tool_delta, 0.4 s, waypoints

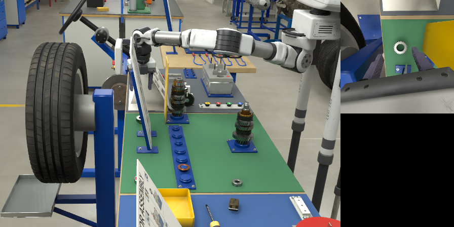R -103 594 1709, -3 99 11, 96 0 29, 67. Base. Camera 748, 1 38 92, 100 -4 0

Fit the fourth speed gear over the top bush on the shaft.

R464503605500487482500
